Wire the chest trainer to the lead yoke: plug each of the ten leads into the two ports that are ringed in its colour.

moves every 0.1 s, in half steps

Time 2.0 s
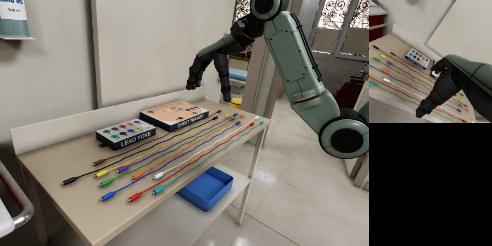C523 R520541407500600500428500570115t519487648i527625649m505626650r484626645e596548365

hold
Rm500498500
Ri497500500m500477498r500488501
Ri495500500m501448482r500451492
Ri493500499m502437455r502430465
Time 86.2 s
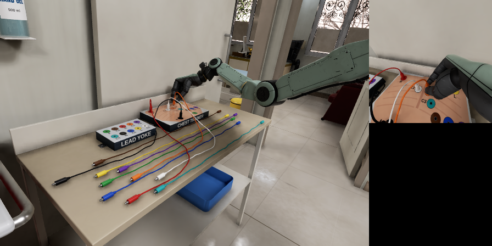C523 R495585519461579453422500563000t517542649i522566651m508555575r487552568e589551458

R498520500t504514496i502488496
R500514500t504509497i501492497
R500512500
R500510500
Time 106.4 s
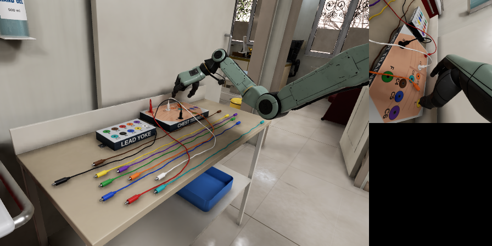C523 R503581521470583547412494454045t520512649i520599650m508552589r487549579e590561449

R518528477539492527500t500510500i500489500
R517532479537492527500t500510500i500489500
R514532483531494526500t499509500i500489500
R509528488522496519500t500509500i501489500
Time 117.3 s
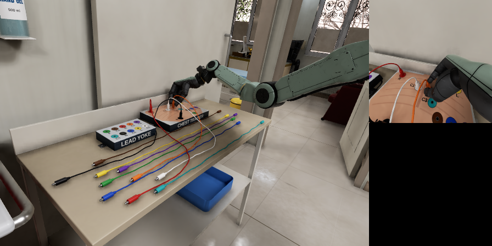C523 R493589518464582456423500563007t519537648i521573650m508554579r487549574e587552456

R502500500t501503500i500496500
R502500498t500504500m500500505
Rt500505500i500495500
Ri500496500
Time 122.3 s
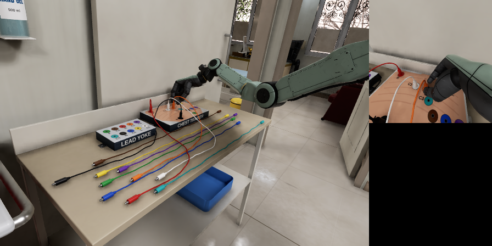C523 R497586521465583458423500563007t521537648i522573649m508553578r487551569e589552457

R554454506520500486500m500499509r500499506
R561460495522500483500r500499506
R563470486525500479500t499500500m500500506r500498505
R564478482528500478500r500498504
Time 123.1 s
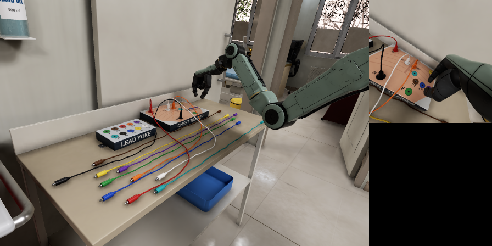C523 R527575516494600501424495564008t519537649i521576650m508552589r487548579e596569442

R585508462545502463500
R584516464548504462500
R582526465548504462500
R577534470547504464500
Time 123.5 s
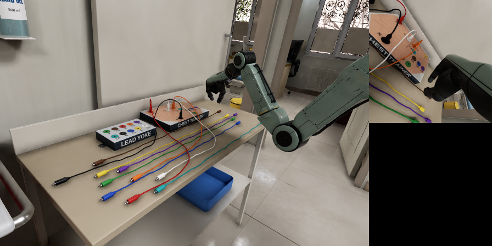C523 R547578510520591535424492564008t519537649i521576650m507552589r487548579e603582423

R573544478545506463500
R569560487545506463500
R557568495541504466500
R536560502530502476500
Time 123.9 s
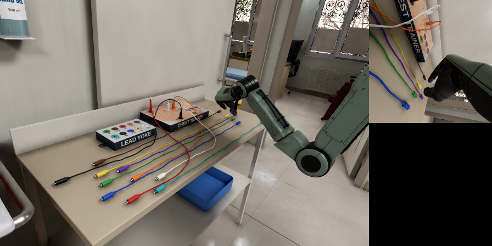C523 R563589508543567560424490564008t519537649i521576650m507552589r487548579e618590403

R521548507520502486500
R511534507512502491500
R505522505
R502510502502500498500
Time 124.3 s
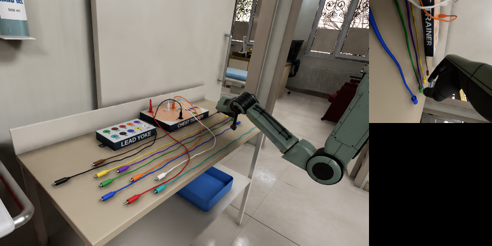C523 R566596509548557566424489564008t519537649i521576650m507552589r487548579e622591398

hold
hold
R503510503t500501500
R505520505t500504500i500496500
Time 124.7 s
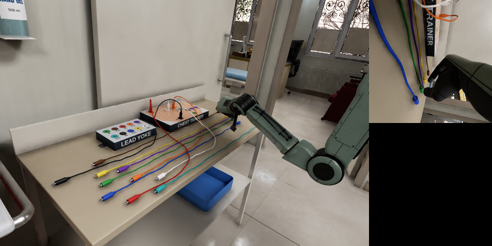C523 R566597510548557567424489564008t519537649i521576650m507552589r487548579e623591398

R505522505t500505500
R505520503t500505500i500495500
R502516500t500501500i500498500
R500510500t500505499i501495499m500500499r500501499
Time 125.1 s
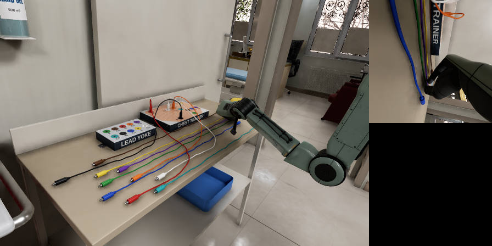C523 R567602510548557567424489564000t520542649i521571650m507552589r487548579e624592397

Rt500501500i500498500m500501500r500500501
R500502500t501503499i501497499r500501500
Rt501507498i501493498m500500497r500500497
Rt501499500i500501500m500500501r500500501
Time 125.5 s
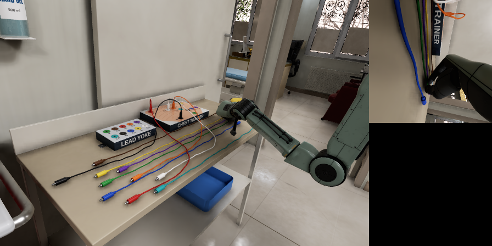C523 R567602510548557567424489564000t519545648i522567649m507553589r487549579e624592397

Rt500495501i499505501r500500501
R502500502t500490501i498510501r500500502
Rt501490501i499507500
R505502507t501491501i499504500
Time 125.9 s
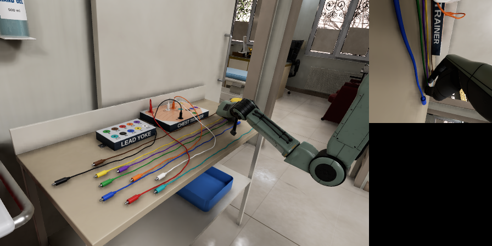C523 R567602511548557567424489564006t518539648i521574650m508553590r487549580e624592397

R510502510t502494501i500501500
R513502513
R515502516
R511504513t503499500
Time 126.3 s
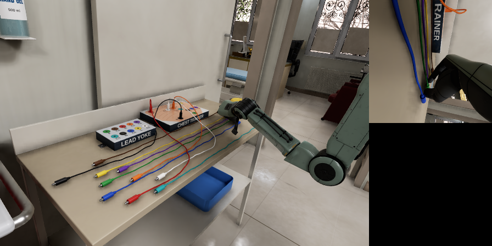C523 R570602513548557567424489564010t518534649i521575650m508553590r487549580e624591398

R506506508
R503506505t504501500
hold
R502506502t505502501
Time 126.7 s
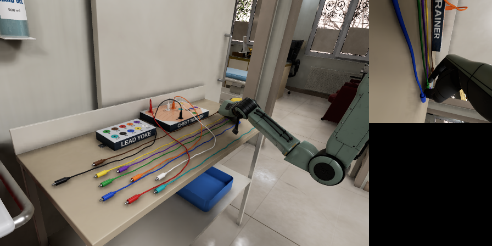C523 R570602514549557567424489564010t517534649i521575650m508553590r487549580e624591398

hold
hold
Rt503504500i500497501
Rt502508499
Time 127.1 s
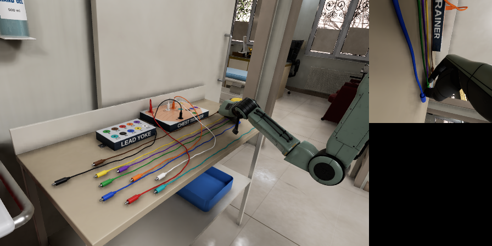C523 R570602514549557566424489564009t517536649i521574650m508553590r487549580e624591398

Ri500495500
Rt502507500i501493500
Rt502505500i501492499
Rt502500500i501495499
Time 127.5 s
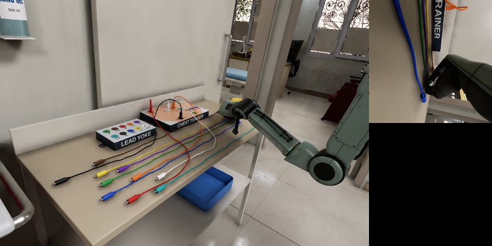C523 R570603514548557567424489564000t517543649i521570652m508553590r487549580e624591398

Rt503506498i502491497m500500499r500500499
Rt503510497i502487496m500499496r500500497
Rt503514496i502484495r500500496
Rm501500496
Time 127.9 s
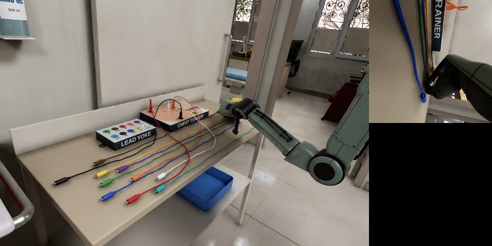C523 R570603515548557567424489564000t517543648i521569651m508552586r487549576e624591398

Rm501500496r500500497
Rm500500496r500500497
hold
Rm500500496r500501497
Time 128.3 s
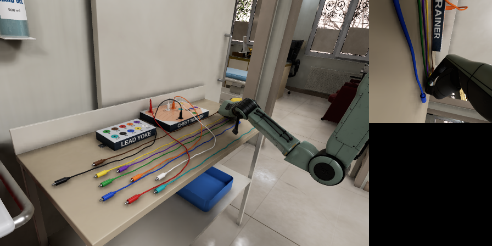C523 R570603515548557567424489564000t517543649i521569651m508552582r487549573e624591398

hold
Rm500500496r500501497
hold
Rm500501497r500501497
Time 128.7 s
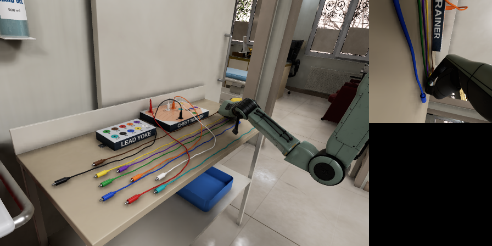C523 R570603515548557567424489564000t517543649i521569651m508552578r487550570e624591398

Rt504514496i503484495
R502498500t504517495i504480493m500501499r500501498
R502488500498500500500t504518494r500501499
R498474500496500501500t503516495i502482493
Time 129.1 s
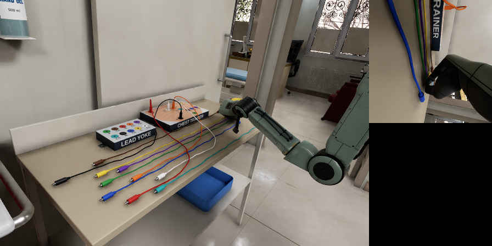C523 R570601515548557566424490564000t518543649i524568651m508554576r487551567e624591398

R494458499495498503500t502512497i500487496m500501499
R484438500485498511500t502509498i500490497
R469424501473498518500t503510497
R458424503464496524500t503513496i502488496
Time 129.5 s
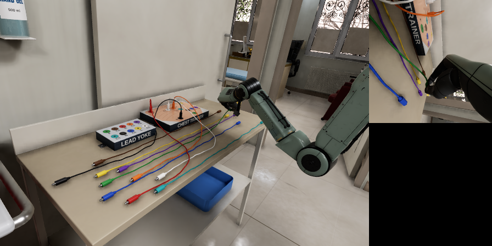C523 R565587514540571558424491564000t518543649i521568651m508555575r487552567e618590406

R452434505456496529500t503514496i502486495
R448442504454496532500t503516495i503484494
R448448504453496534500t503518494i503483493
R450458505451496534500t503519493i503482493
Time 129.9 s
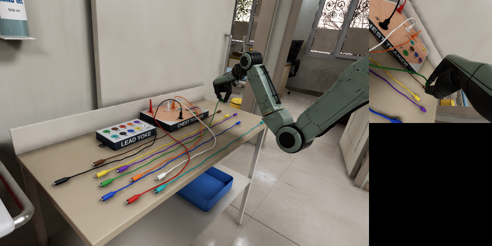C523 R553576514518594530423494564000t518543649i522567651m508555575r487552567e606581426

R450464505452496532500
R450472505454498532500t503518494
R449480507453500534500
R449492507451500534500
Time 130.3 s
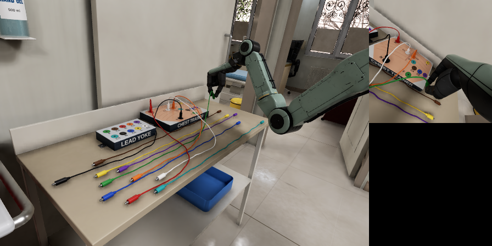C523 R540571513494600495423498564000t517543649i522568651m508555575r487552567e602572442

R450502505451500534500
R452522505453500534500
R452544505456500533500
R462554504463502526500
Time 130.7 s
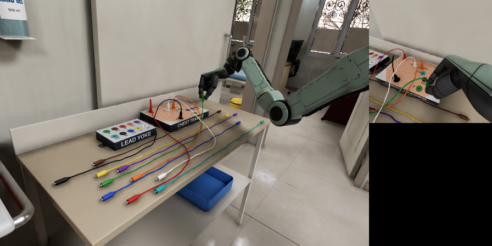C523 R529577513472588462422502563000t517543649i522568651m508555575r487552567e603567450

R477552503478502517500
R489542502488502509500
R494530501495502505500
R496516501497502503500t503517495i503483494
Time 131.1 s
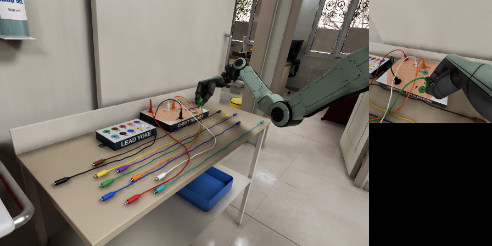C523 R526584513466582455422503563000t517543649i522568651m508555575r487552567e605568449

R498506500t503512497i502488496
Rt503510497i502491497
hold
R500500498t502510497
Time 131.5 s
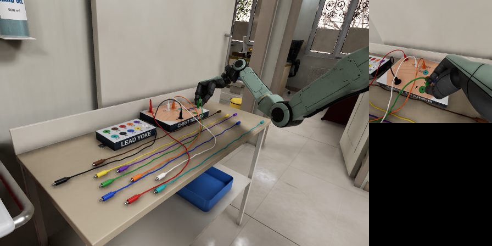C523 R526585513466582454423503563000t518543649i522568651m508555575r487552567e605568449

R492502492i501490497m500500501
R482504481
R482506479502500500500
R487508485
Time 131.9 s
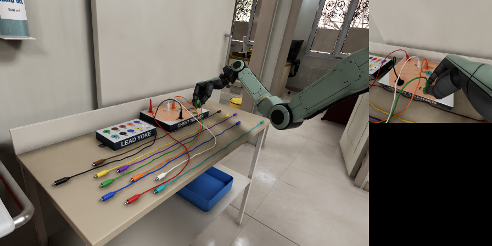C523 R523586509466582455423502563000t518543649i522568651m508555576r487552567e604569447

R494508492
R497508497
R498510498
R500510498
